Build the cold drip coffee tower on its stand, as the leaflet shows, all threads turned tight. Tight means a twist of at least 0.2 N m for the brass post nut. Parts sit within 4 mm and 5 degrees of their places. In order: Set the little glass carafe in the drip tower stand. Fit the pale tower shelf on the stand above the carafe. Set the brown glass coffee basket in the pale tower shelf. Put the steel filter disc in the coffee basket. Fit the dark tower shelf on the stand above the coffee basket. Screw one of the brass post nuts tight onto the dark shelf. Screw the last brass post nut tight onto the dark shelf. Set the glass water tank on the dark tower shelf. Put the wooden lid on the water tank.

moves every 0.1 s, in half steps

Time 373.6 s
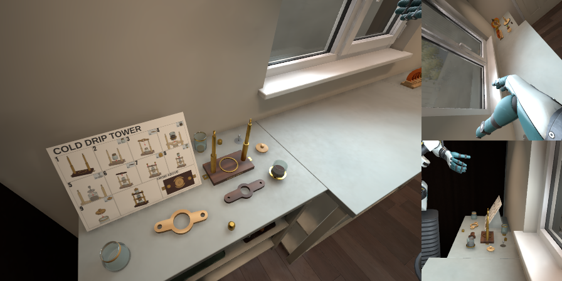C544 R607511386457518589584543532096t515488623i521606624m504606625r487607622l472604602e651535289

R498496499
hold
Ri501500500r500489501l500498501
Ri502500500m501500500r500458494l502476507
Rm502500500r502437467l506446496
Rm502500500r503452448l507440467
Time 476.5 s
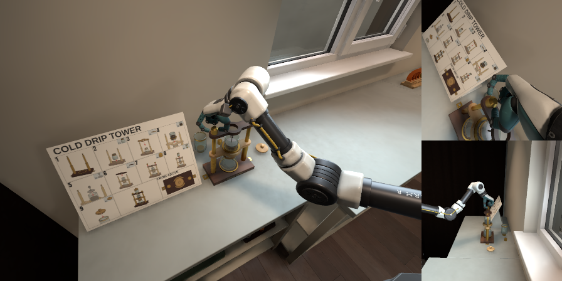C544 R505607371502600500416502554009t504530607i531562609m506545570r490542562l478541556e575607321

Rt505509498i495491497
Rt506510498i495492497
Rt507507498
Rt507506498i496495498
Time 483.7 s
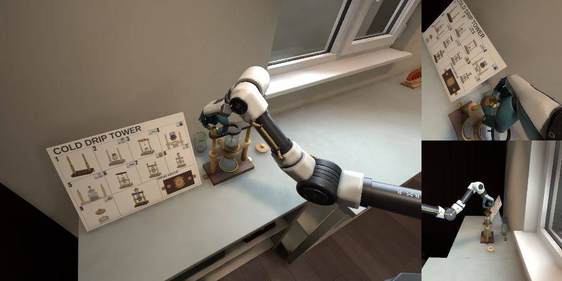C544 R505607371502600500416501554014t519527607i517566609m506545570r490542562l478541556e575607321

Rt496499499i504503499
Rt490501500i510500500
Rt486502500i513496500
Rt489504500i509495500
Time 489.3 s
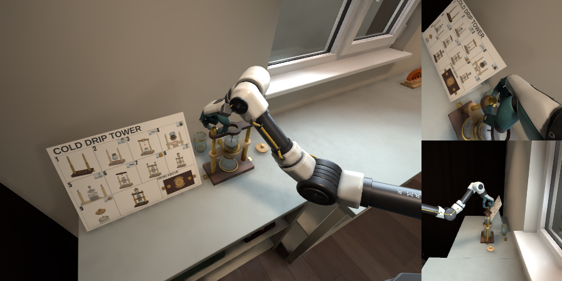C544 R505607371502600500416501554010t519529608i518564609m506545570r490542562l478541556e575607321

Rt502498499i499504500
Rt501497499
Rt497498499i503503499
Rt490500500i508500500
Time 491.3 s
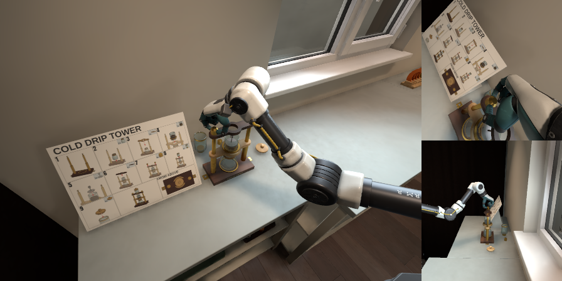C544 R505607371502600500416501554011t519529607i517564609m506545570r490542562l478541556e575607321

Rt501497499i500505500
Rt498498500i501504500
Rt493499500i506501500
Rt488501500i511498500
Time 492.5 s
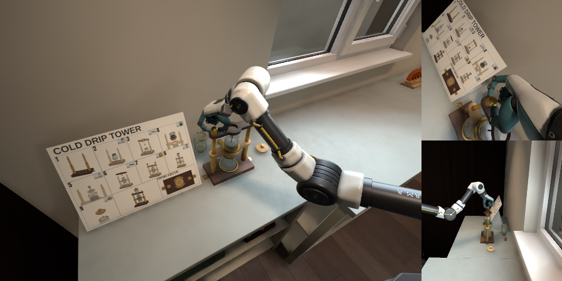C544 R505607371502600500416501554006t507532608i528560609m506545570r490542562l478541556e575607321

Rt508506496i494495496
Rt509505496i494495496
Rt509506496i494494496
Rt508506496i495492496
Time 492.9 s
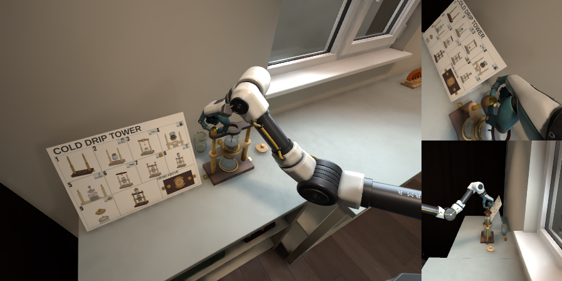C544 R505607371502600500416501554009t515530608i521564609m506545570r490542562l478541556e575607321

Rt507507496
hold
Rt501499499i499501500
Rt500497499i499504500
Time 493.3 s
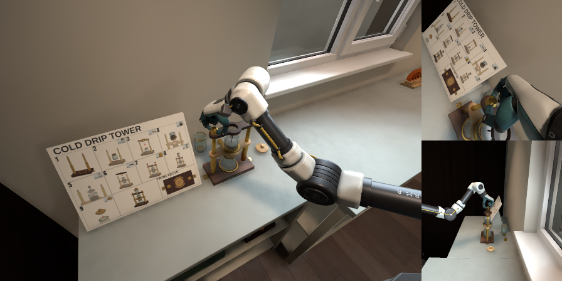C544 R505607371502600500416501554012t520528607i517564609m506545570r490542562l478541556e575607321

hold
Rt495499499i504503499
Rt490500500i510500500
Rt486502500i512496500
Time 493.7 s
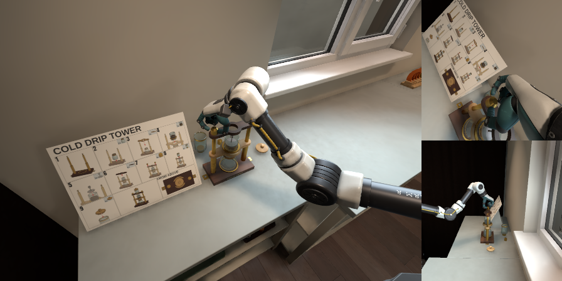C544 R505607371502600500416502554015t512526607i525567609m506545570r490542562l478541556e575607321

Rt489504500i509495500
Rt496505500i503494499
Rt503508499i498492498
Rt506510498i495491497
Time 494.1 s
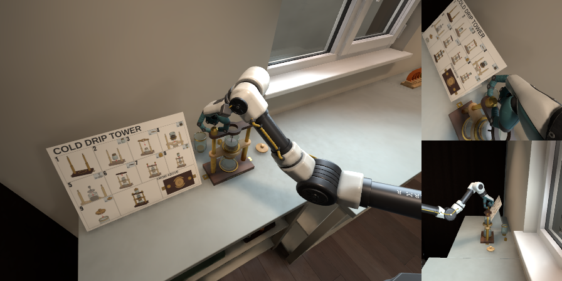C544 R505607371502600500416502554005t506532607i529559607m506545570r490542562l478541556e575607321

Rt507507499
Rt507506498i496495498
Ri495495497
Rt507506497i494495497
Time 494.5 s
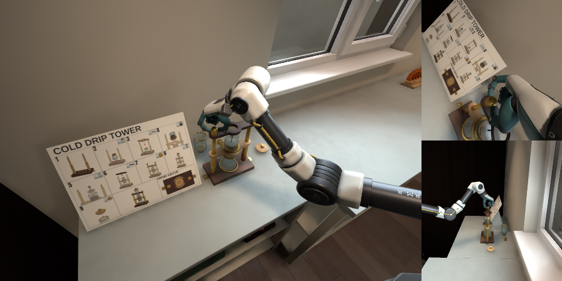C544 R505607371502600500416501554006t508532608i527561609m506545570r490542562l478541556e575607321

Rt508506496i494495496
Rt509506496i494494496
Rt509506496i495493496
Rt508506496i496492496
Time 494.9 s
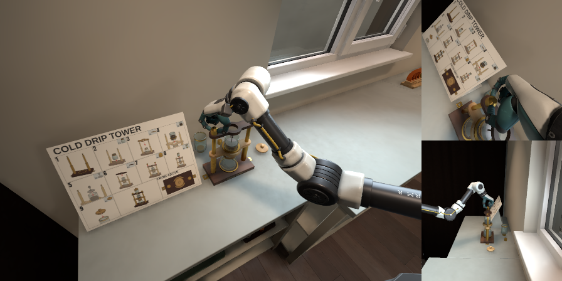C544 R505607371502600500416501554010t516530608i520565609m506545570r490542562l478541556e575607321

Rt506507496
Rt502499499i498499499
Rt501498499i499503499
Rt501497500i500504500
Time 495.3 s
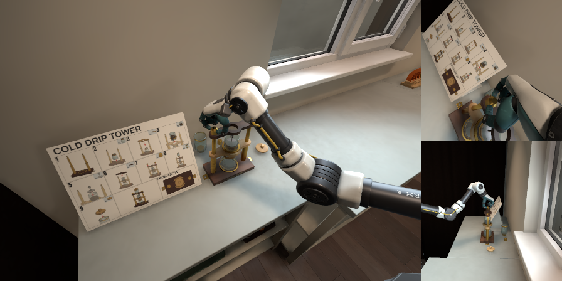C544 R505607371502600500416502554013t519528607i517566608m506545570r490542562l478541556e575607321

Rt498498500i502503500
Rt492499500i507501500
Rt487501500i512497500
Rt487503500i511495500
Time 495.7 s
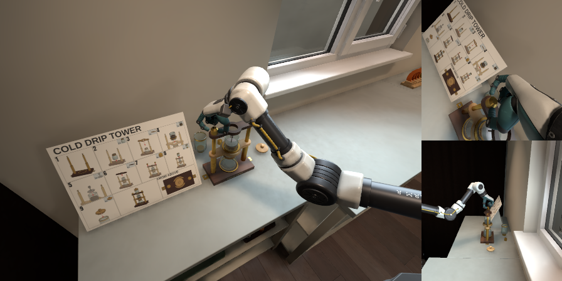C544 R505607371502600500416502554014t509527607i528566609m506545570r490542562l478541556e575607321

Rt493505500i506495500
Rt500507499i499493499
Rt505509498i495491497
Rt506509498i495491497
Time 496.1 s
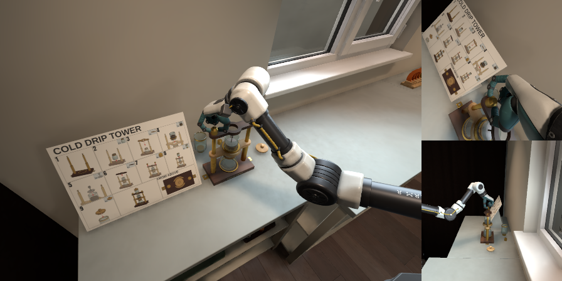C544 R505607371502600500416502554005t506532607i529559608m506545570r490542562l478541556e575607321

Rt506507498i496495497
Rt507506498
R499498498t508506497i495495497
Rt509505497i495495497
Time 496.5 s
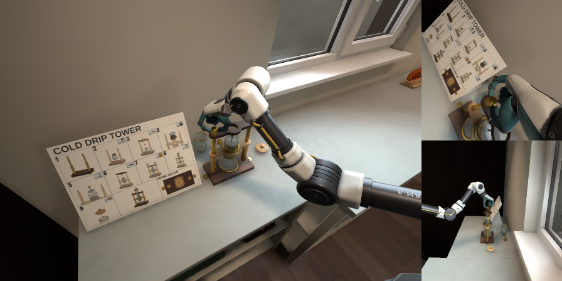C544 R505607371502600500416501554006t509532608i527561609m506545570r490542562l478541556e575607321

Rt509505496i494495496
Rt509506496i494494496
Rt508506496i495493496
Ri497492496
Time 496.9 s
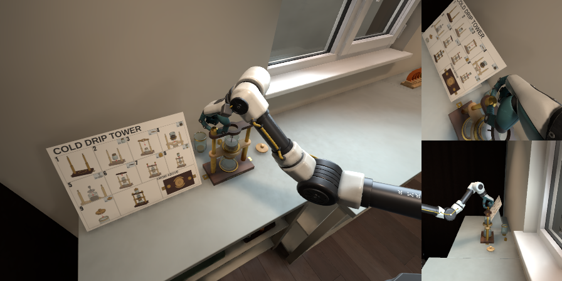C544 R505607371502600500416501554010t517530608i519564609m506545570r490542562l478541556e575607321

Rt505507496
Rt502498499i499502500
Rt502497499i499505500
Rt499497499
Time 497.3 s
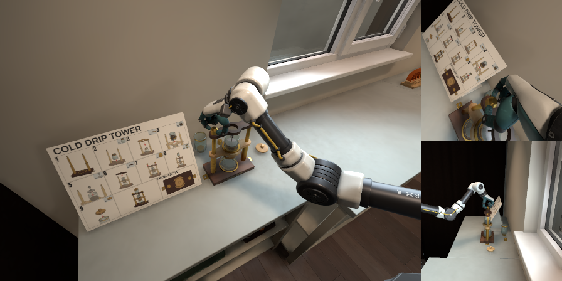C544 R505608371502600500416501554014t520526607i518567609m506545570r490542562l478541556e575607321

Rt494499500i505502500
Rt488501500i510498500
Rt486503500i513495500
Rt490504500i508495500
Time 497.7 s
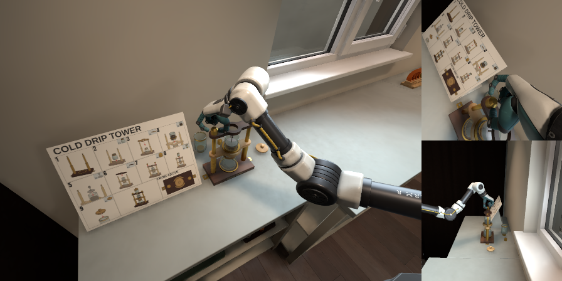C544 R505607371502600500416502554012t506528607i530565609m506545570r490542562l478541556e575607321

Rt497506499i501494499
Rt503509499i496492498
Rt506510498i495491497
Rt507507498
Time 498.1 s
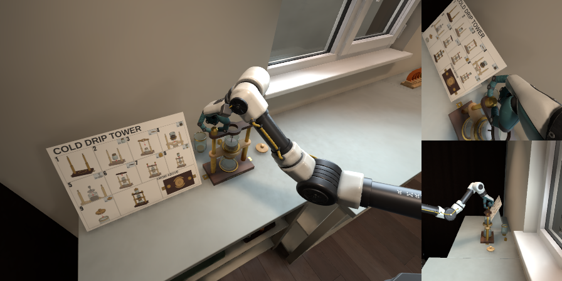C544 R505607371502600500416501554005t506532607i529559608m506545570r490542562l478541556e575607321

Ri496495497
Rt507506497i495495497
Rt508506497i494495497
Rt509505496i494495496
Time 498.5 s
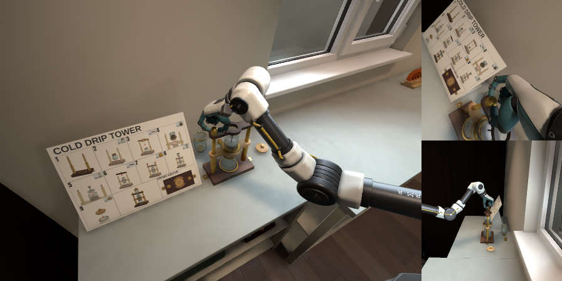C544 R505607371502600500416501554007t509531608i526562609m506545570r490542562l478541556e575607321

Rt509505496i494494496
Rt509506496i495493496
Rt507506496i496492496
Rt505507496
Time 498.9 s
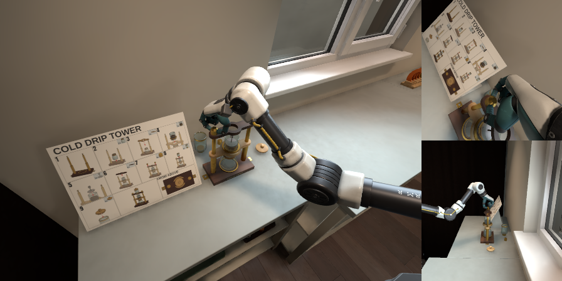C544 R505607371502600500416501554010t518529608i518564609m506545570r490542562l478541556e575607321

Rt502499499i499500499
Rt501497499i500504500
Ri499505500
R501496496t497498500i503503500
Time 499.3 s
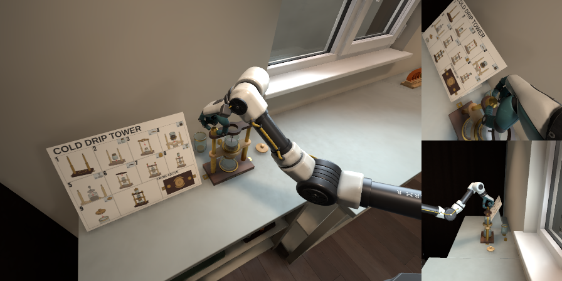C544 R505608371502600500416501554015t520526607i517568609m506545570r490542562l478541556e575607321

Rt490500500i508500500
Rt486502500i512496500
Rt487504500i510495500
Rt495505499i505494499
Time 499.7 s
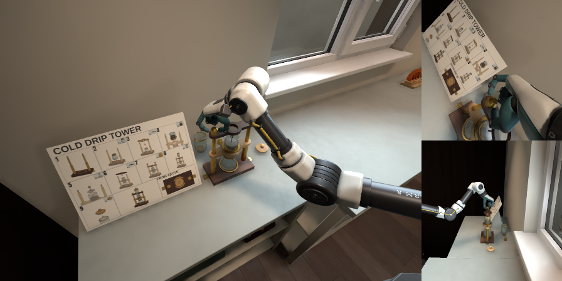C544 R505607371502600500416502554011t504529607i530564609m506545570r490542562l478541556e575607321

Rt502508499i499493498
Rt506510498i495491497
Rt507508499
Rt507506498i496494498
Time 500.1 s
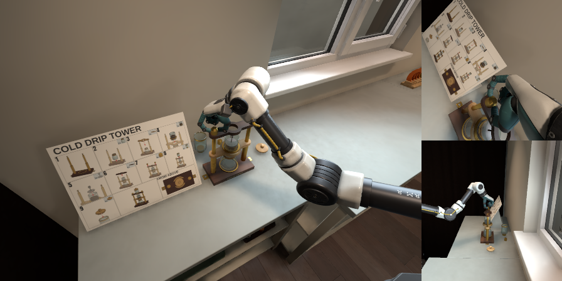C544 R505607371502600500416501554005t506532607i529559608m506545570r490542562l478541556e575607321

Rt507506497i495495497
Rt507506497i494495497
Rt508506496i494495496
Rt509506496i494494496
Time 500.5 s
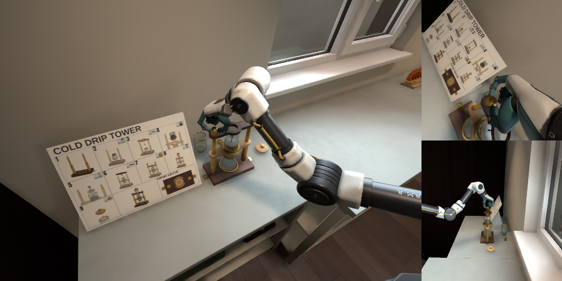C544 R505607371502600500416501554008t511531608i524563609m506545570r490542562l478541556e575607321

Rt509506496i495493496
Rt508506496i495492496
Rt506507496
Rt502499499i498499499
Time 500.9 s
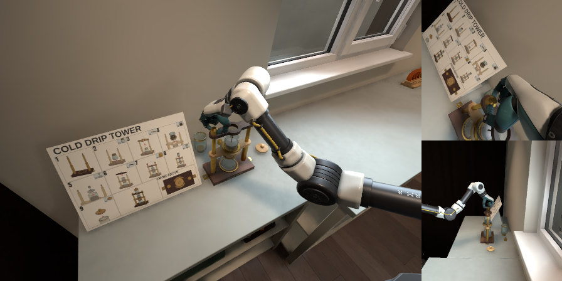C544 R505607371502600500416501554010t519529607i517564609m506545570r490542562l478541556e575607321

Rt501498499i500502499
Rt501497500i499504500
Rt499498500i501503500
Rt493499500i506501500
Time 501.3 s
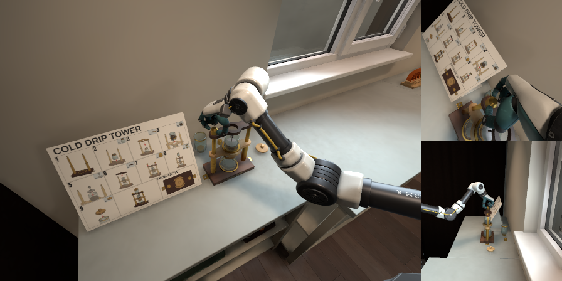C544 R505608371502600500416502554015t518526607i518568609m506545570r490542562l478541556e575607321

Rt488501500i512498500
Rt486503500i512496500
Rt492504500i507495500
Rt499506499i500493498
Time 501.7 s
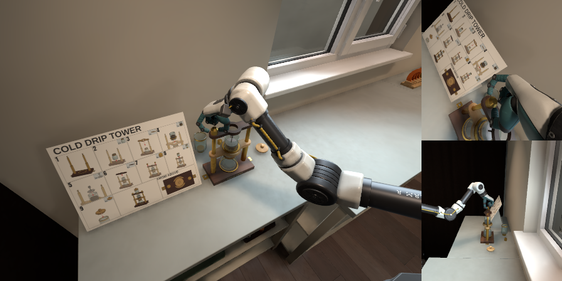C544 R505607371502600500416502554010t504529607i531563609m506545570r490542562l478541556e575607321

Rt505509498i496491497
Rt506510498i495491497
Rt506507498i496495498
Rt507506498
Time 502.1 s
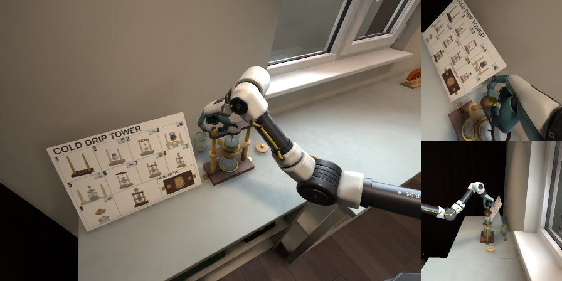C544 R505607371502600500416501554005t507532607i528559608m506545570r490542562l478541556e575607321

Rt508506497i495495497
Rt508506497i494495497
Rt509505496i494495496
Rt509506496i494494496
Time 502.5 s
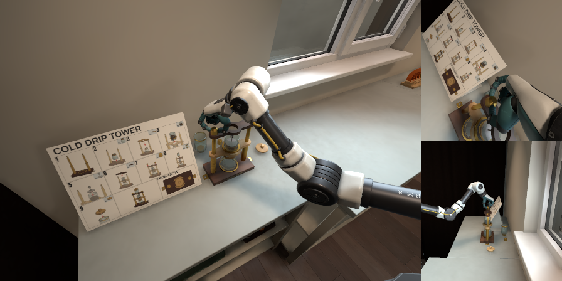C544 R505607371502600500416501554008t513531608i523564609m506545570r490542562l478541556e575607321

Rt508506496i495492496
Rt507507495
Rt505507496i499492497
Rt501499499i499501500
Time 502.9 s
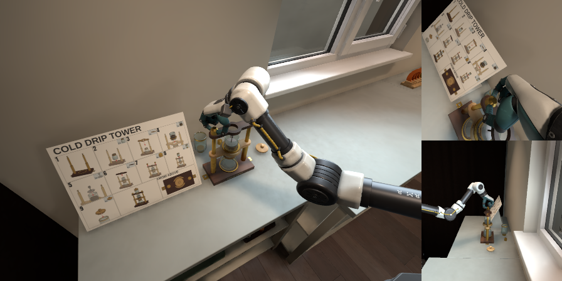C544 R505607371502600500416501554011t520529607i518564609m506545570r490542562l478541556e575607321

Rt501497499i499504500
Rt499497499
Rt495498500i504503500
Rt489501500i509499500
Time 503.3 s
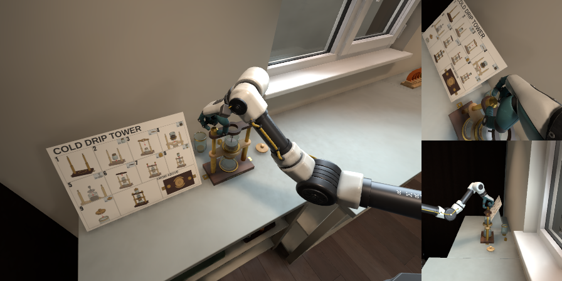C544 R505608371502600500416502554016t518526607i518568609m506545570r490542562l478541556e575607321

Rt487503500i513496499
Rt489504500i509495500
Rt496505499i503494499
Rt502508499i497492498
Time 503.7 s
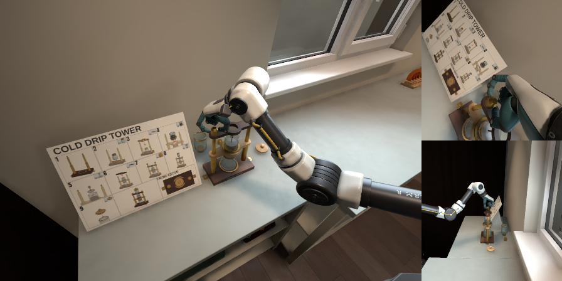C544 R505607371502600500416502554008t504530606i530561608m506545570r490542562l478541556e575607321

Rt506510498i495491497
Rt507507499
Rt507506498i496495498
Rt507506497i495495497
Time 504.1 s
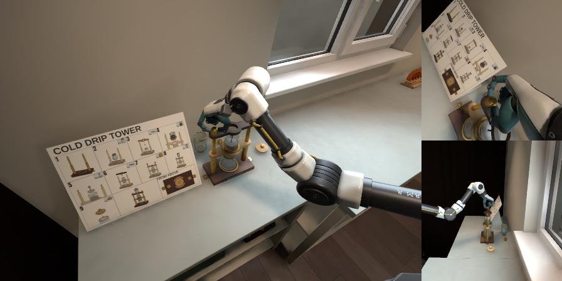C544 R505607371502600500416501554006t507532608i528560609m506545570r490542562l478541556e575607321

Rt508506497i495495497
Rt508506496i494495496
R499500498t509506496i494494496
Rt509506496i495493496
